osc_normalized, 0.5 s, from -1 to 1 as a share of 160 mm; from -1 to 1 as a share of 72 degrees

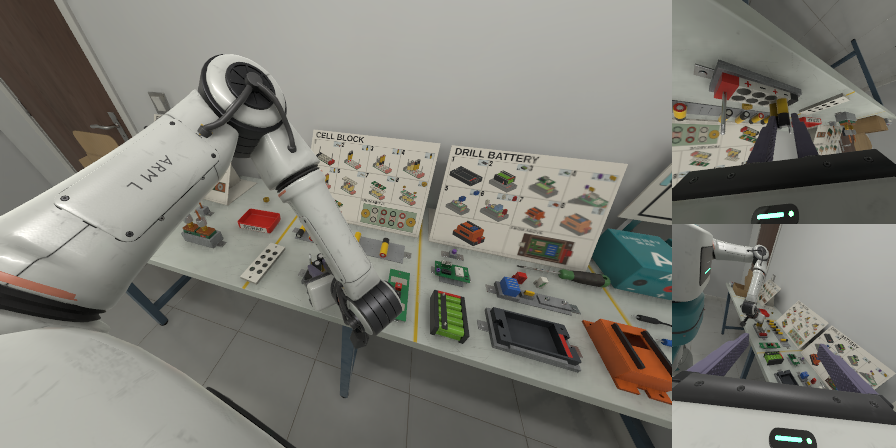R 309 -356 339, 44 87 -21, 89 -38 26, 128. L 446 239 75, 48 66 -57, -81 59 0, 28. Base. Head 27 40. Camera 146 39 515, 68 35 -64, 46 -89 0

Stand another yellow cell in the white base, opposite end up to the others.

[0.000, 0.000, 0.000, 0.000, 0.000, 0.000, -1.00, -0.011, -0.020, 0.087, 0.000, 0.000, 0.000, 0.61, 0.000, 0.000, 0.000, 0.000, 0.000]
